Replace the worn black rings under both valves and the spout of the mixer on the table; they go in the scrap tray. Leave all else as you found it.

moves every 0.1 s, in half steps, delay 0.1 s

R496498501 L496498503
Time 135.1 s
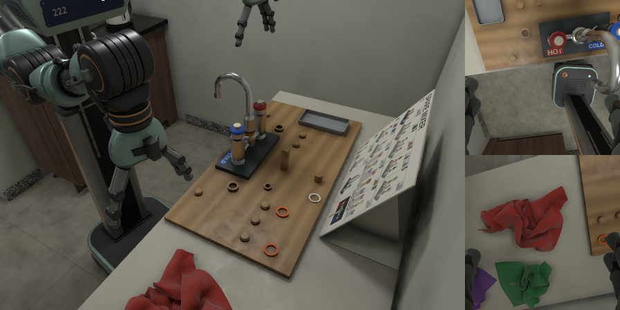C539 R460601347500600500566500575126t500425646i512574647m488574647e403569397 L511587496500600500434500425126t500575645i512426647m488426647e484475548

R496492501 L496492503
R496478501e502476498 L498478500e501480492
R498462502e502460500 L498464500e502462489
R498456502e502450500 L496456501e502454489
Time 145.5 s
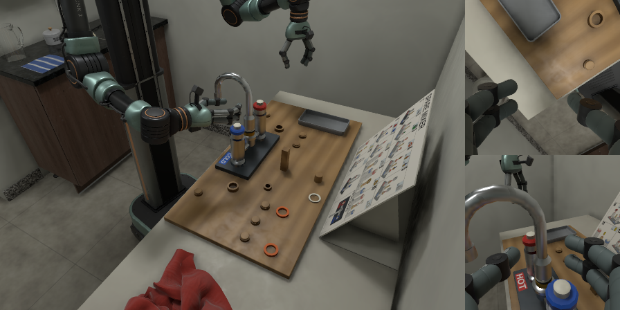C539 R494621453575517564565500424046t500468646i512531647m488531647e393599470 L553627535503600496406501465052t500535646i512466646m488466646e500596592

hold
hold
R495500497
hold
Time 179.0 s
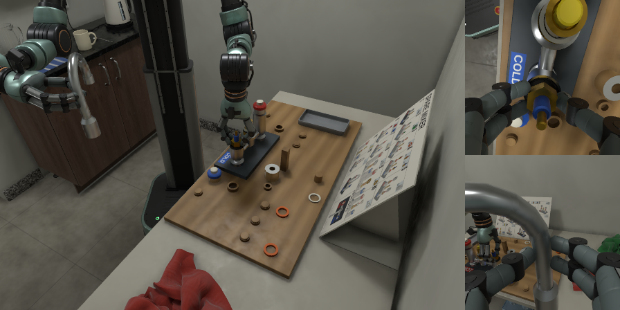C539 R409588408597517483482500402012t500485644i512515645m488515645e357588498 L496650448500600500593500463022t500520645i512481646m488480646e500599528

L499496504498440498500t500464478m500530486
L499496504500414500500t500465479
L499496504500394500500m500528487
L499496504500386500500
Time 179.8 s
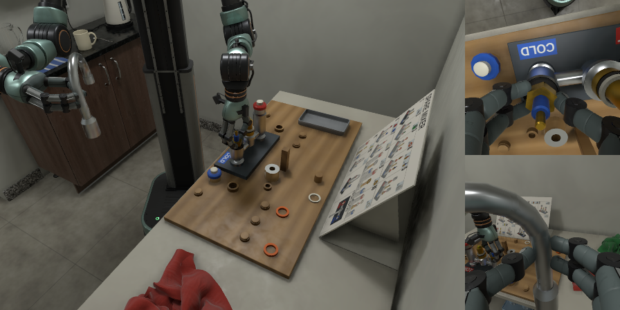C539 R409588408597517483482500402012t500485644i512515645m488515645e357588498 L496650449500600500561500580021t500519644i512481646m488481646e500599528

L498496502500382500500
L498496502500384500500
L498496502500382500500
L498496502500384500500
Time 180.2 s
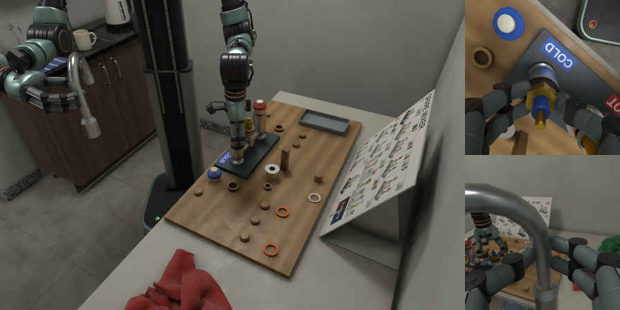C539 R409588408597517483482500402012t500485644i512515645m488515645e357588498 L496650449500600500481500598021t500519644i512481646m488481646e500599528

L500496502500382500500
L500496502500386500500
L500496502500384500500
L500496502500382500500
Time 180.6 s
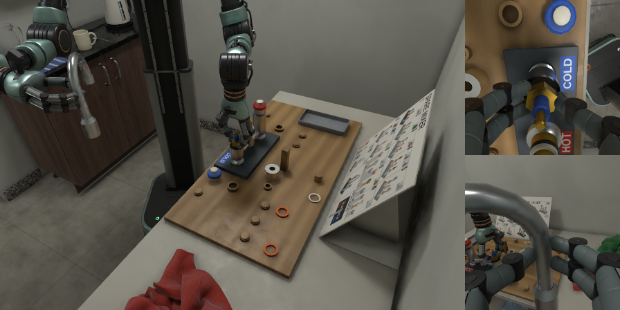C539 R409588408597517483482500402012t500485644i512515645m488515645e357588498 L496650449500600499414500551021t500519644i512481646m488482646e499600529

L502496502500382500500
L502496502500384500500
L502496502500384500500
L502496502500384502500
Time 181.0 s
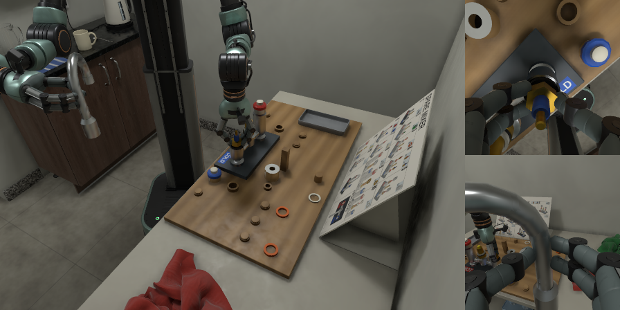C539 R409588408597517483482500402012t500485644i512515645m488515645e357588498 L496650448501600500405501470021t500519644i512481646m488482646e499600528

L503496504500384502500
L503496504500394500500
L503496504500412500500
L503496504498448500500
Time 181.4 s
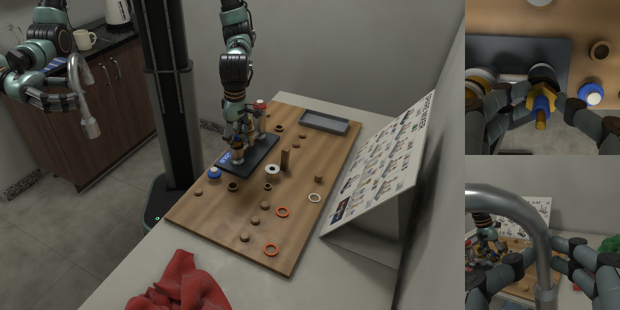C539 R409588408597517483482500402012t500485644i512515645m488515645e357588498 L496650448500600500454500411021t500519644i512481646m488482646e499599528

L503496504498480500500
hold
hold
L501496504500504500500t500473486i500523491m500521492
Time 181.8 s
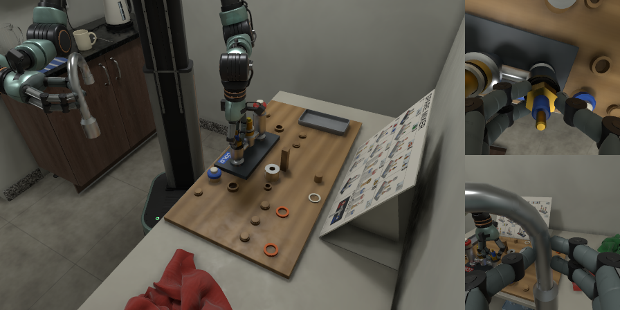C539 R409588408597517483482500402012t500485644i512515645m488515645e357588498 L496650448500600500469500405021t500519644i512481646m488482646e500599528

L501496504500506500500t500490497i500508498m500507498
L503496504500506500500t500501500i500499500m500499500
L501498504500512500500t500502500i500498500m500498500
L501498504500536500500t500503500i500497500m500497500
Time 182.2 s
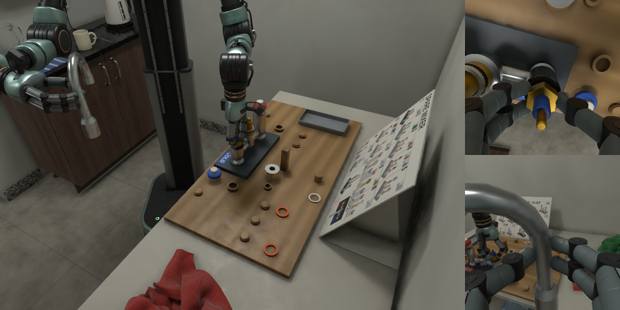C539 R409588408597517483482500402012t500485644i512515645m488515645e357588498 L496650448500600500464500407025t500522645i512479646m488480646e500599528

L501498504500564500500t500503500i500496500m500496500
L502498502498592500500t500506500i500494500m500492500
L500498502498608500500t500507500
L499498504500614500500t500505500i500496500
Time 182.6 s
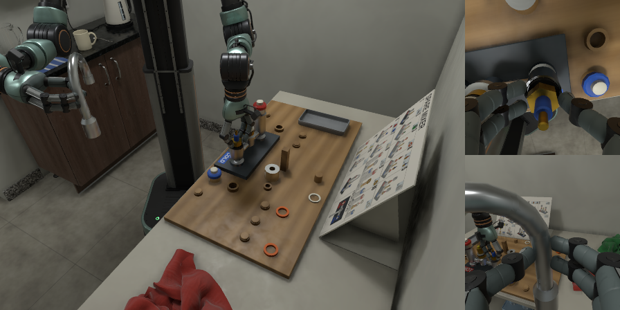C539 R409588408597517483482500402012t500485644i512515645m488515645e357588498 L496650448500600500424500436034t500526645i512475646m488475646e500599528

L499498504500618500500
L498498502500618500500
L500498502500618500500
L500498502500618500500
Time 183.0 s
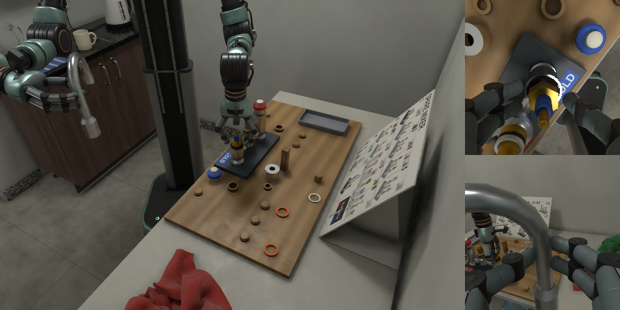C539 R409588408597517483482500402012t500485644i512515645m488515645e357588498 L496650448500600500403500525041t500530645i512472646m488471646e500599528

L500498502500616500500
L500498502500616500500
L498498502500616500500
L500498502498620500500
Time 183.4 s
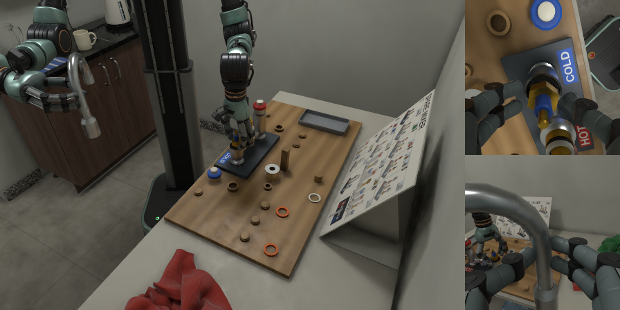C539 R409588408597517483482500402012t500485644i512515645m488515645e357588498 L496650448500600500445500584041t500530645i512472646m488471646e500599528

L500498502498618500500
L501498504500616500500
L498498502500616500500
L498498502500616500500
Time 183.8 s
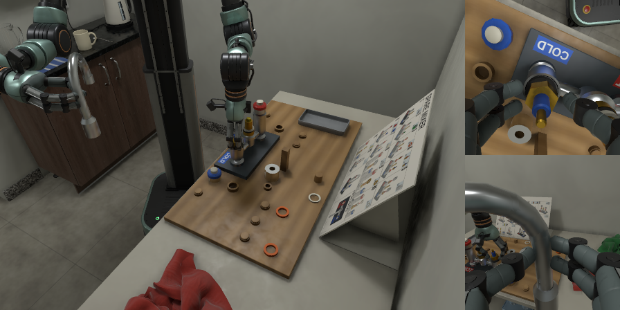C539 R409587408597517483482500402012t500485644i512515645m488515645e357588498 L496650449500600500527500596041t500530645i512472646m488471646e500599528

L500498502500618500500
L500498502500618498500
L500498502500620498500
L498498502500620500500
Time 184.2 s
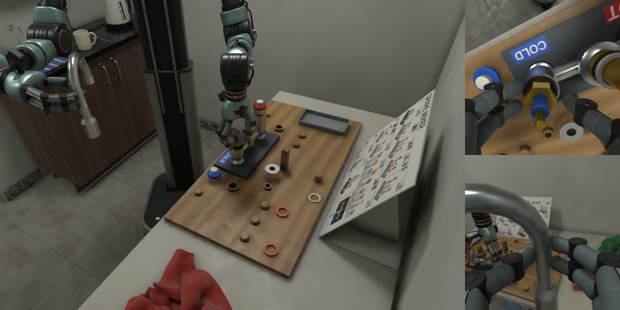C539 R409588408597517483482500402012t500485644i512515645m488515645e357588498 L496650448500600500594500533041t500530645i512472646m488471646e500599528

L500498502500618500500
L500498502500618500500
L500498502500618500500
L498496502500606500500
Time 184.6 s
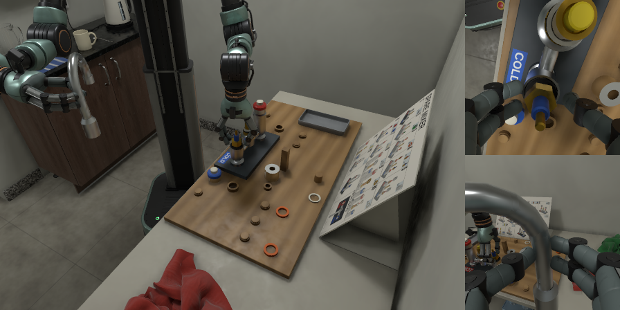C539 R409588408597517483482500402012t500485644i512515645m488515645e357588498 L496650448500600500592500460041t500530645i512472646m488471646e500599528

L498496502500588500500
L498498502500552500500
hold
hold
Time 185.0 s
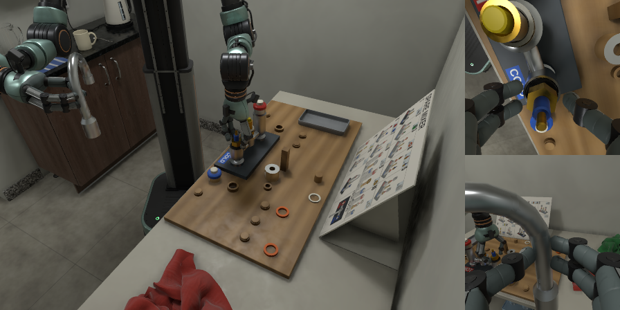C539 R409588408597517483482500402012t500485644i512515645m488515645e357588498 L496650448500600500559500420041t500530645i512472646m488471646e500599528

hold
Lt500493500i500508500m500508500
L500498502500496500500t500489500i500511500m500511500
L500498502500494500500t500489500m500511500
L500498502500492500500t500496499i500503499m500503499
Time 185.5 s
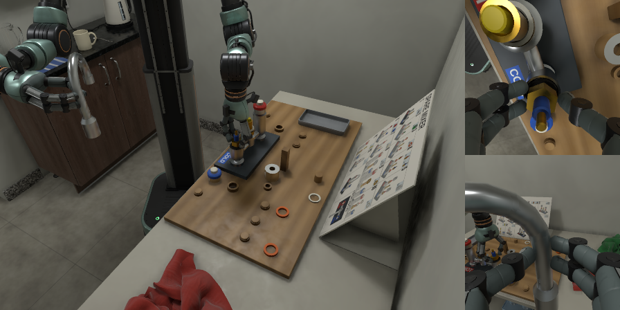C539 R409588408597517483482500402012t500485644i512515645m488515645e357588498 L496650448500600500561500421027t500523645i512479646m488478646e500599528

Lt500486494i500511496m500512496
L500498502500490500500t500472485i500522490m500523490
L500498502498466500500t500465479i500528487m500529487
L500496502498440498500t500466480
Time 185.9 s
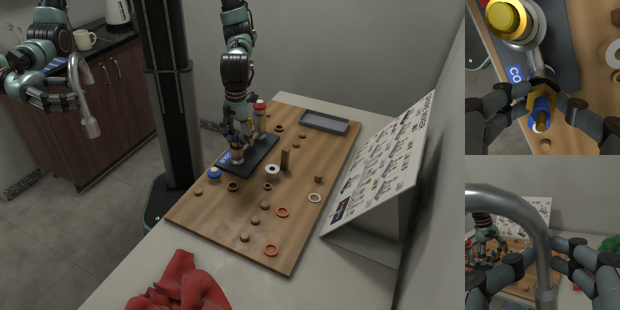C539 R409588408597517483482500402012t500485644i512515645m488515645e357588498 L496650448500600500571500429021t500519644i512481645m488481646e500599528

L501494504500412498500t500466480i500529487m500529487
L501494504500392500500
L501496504500384500500m500528487
L501494504500384500500
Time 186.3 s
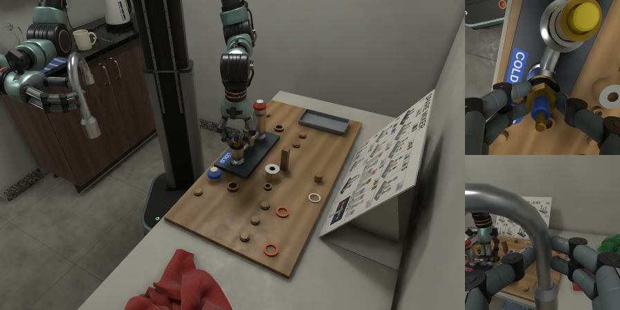C539 R409588408597517483482500402012t500485644i512515645m488515645e357588498 L496650448500600500599500483021t500519644i512481645m488481645e500599528

L499494504500384498500
L499496504500380498500
L499496504498380500500
L498494502498382500500
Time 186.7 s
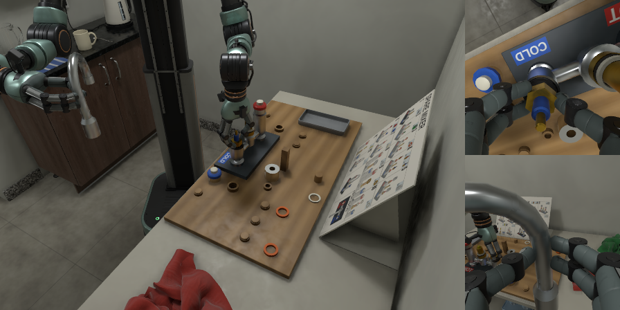C539 R409588408597517483482500402012t500485644i512515645m488515645e357588498 L496650449500600500571501570021t500519644i512481645m488481645e500599529

L498494502500382500500
L498496502500384500500
L500496502500382500500
L500494502500384500500
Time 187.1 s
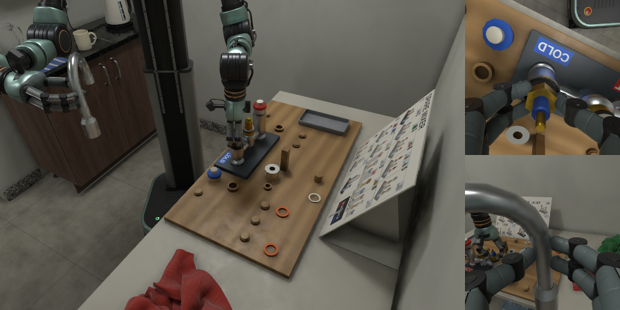C539 R409588408597517483482500402012t500485644i512515645m488515645e357588498 L496650449500600499495501600021t500519644i512481646m488481645e500599529

L500494502500380500500
L500496502500380500500
L500496502500382500500
L500494502500382500500
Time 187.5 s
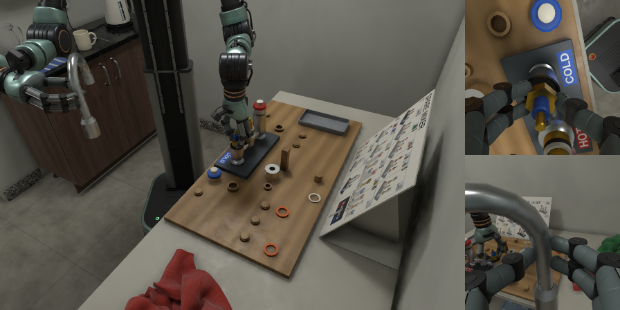C539 R409588408597517483482500402012t500485644i512515645m488515645e357588498 L496650448500600499428501569021t500519644i512481645m488482645e499600529

L500496502500384500500
L502496502500384502500
L502494502500382502500
L502496502500380500500
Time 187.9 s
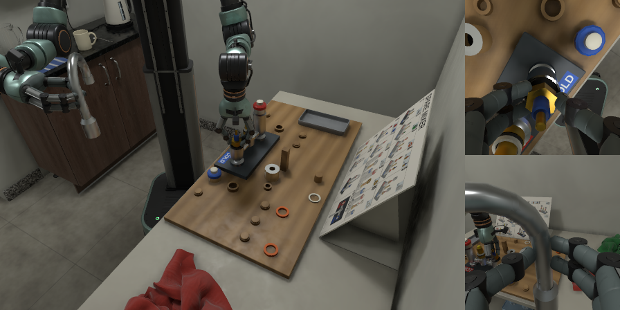C539 R409588408597517483482500402012t500485644i512515645m488515645e357588498 L496650448500600500400500492021t500519644i512481645m488482645e499600528

L502496502500382500500
L502494502500384500500
L503496504500392500500
L503496504498412500500
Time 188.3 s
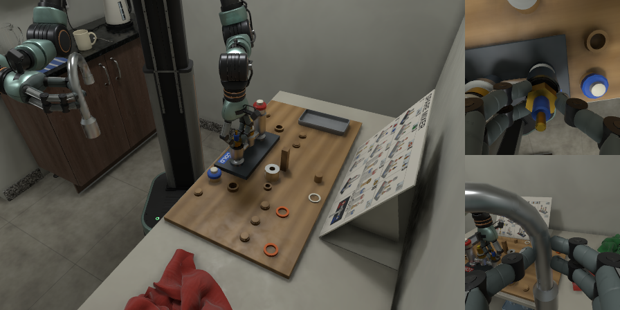C539 R409588408597517483482500402012t500485644i512515645m488515645e357588498 L496650448500600500440501420021t500519644i512481645m488482645e499599528

L503496504498448500500
L503496504500478500500
L501496504500496500500
hold
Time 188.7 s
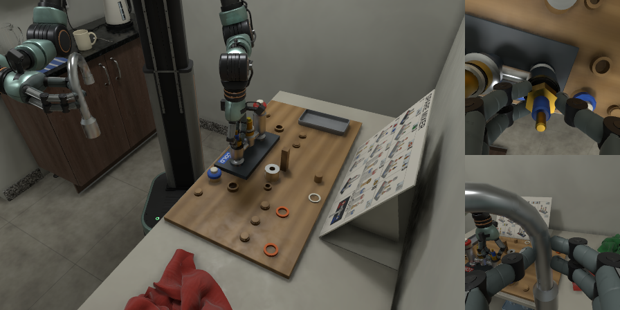C539 R409588408597517483482500402012t500485644i512515645m488515645e357588498 L496650448500600500469500405021t500519644i512481645m488482645e499599528

Lt500473487i500523490m500521491
L501496504500504500500t500490497i500508498m500508498
L501496504500506500500t500501500i500499500m500499500
L501496504498506500500t500502500i500498500m500498500
L500496502498512500500t500502500i500497500m500497500
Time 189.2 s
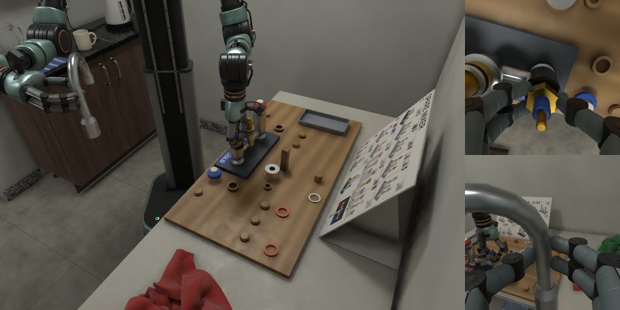C539 R409588408597517483482500402012t500485644i512515645m488515645e357588498 L496649448500600500466500406024t500522644i512480646m488480646e499599528

L500498502500536500500t500503500i500496500m500496500
L500498502500564500500t500506500i500494500m500492500
L500498502500590500500t500507500i500494500m500493500
L498498502500610500500t500504501
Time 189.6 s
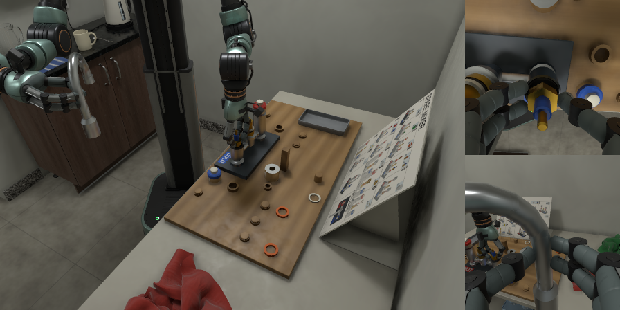C539 R409588408597517483482500402012t500485644i512515645m488515645e357588498 L496649448500600500444500417031t500525644i512476646m488476646e500599528

L498498502500618500500t500502501i500497501m500498501
L499498504500616500500
L501498504500618500500
L501498504500618500500
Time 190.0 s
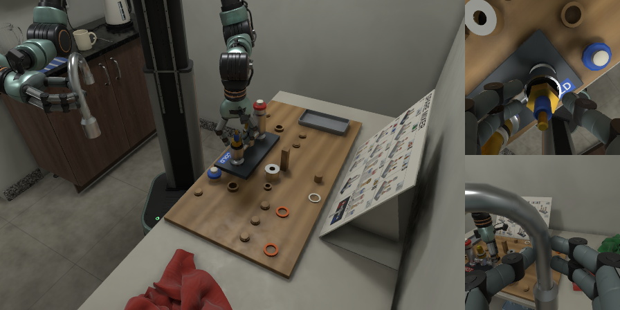C539 R409588408597517483482500402012t500485644i512515645m488515645e357588498 L496649448500600500401500484041t500529645i512471647m488471647e500599528

L498498502500620500500
L498498502500618500500
L498498502500620500500
L500498502500618500500
